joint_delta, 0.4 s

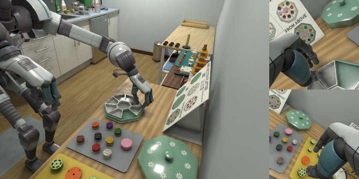R joints 103 68 -58 130 -116 86 -123, 637 -275 283, 0 0 -100, 100 0 0, 28, tips 21 25 153, 22 91 155, 9 54 93. L joints 88 37 -61 98 39 -77 48, 836 127 71, -1 1 -100, -100 7 2, 19, tips 22 -39 153, 33 -78 154, 9 -78 154. Torso joints 402. Base. Camera 1071 -577 647, -31 78 -55, 92 39 5

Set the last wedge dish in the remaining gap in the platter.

R500501500500500500500499t500500500i499500500m500500500 L470618535543558541460503t500502500i500499501m500499500 B500500500
